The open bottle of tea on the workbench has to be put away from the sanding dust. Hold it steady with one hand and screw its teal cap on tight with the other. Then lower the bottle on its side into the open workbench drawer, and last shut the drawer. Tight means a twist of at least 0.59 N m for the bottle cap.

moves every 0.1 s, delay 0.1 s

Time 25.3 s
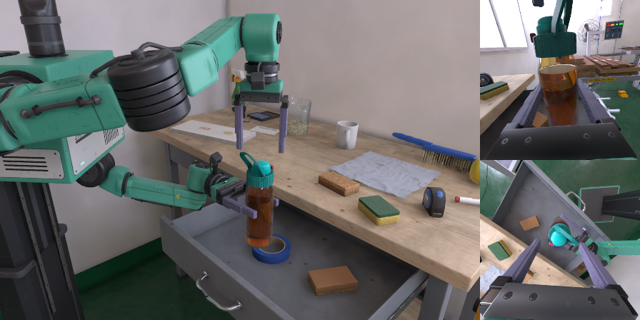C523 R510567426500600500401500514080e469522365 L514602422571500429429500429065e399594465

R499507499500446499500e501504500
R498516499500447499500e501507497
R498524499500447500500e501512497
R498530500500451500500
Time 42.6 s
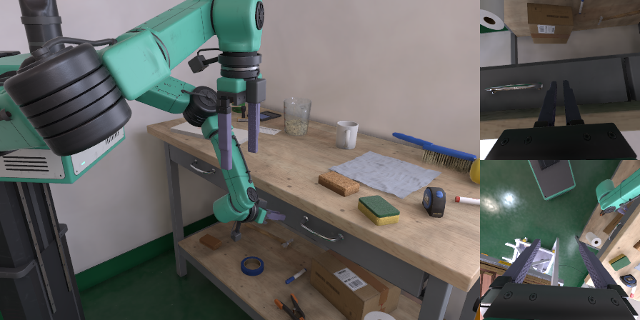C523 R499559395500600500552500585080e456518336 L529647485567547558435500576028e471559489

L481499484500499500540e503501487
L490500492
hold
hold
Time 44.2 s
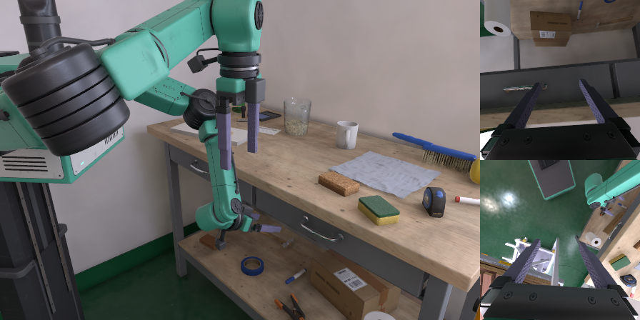C523 R499559395500600500552500585080e456518336 L520647477566547558434500575080e472559484

done
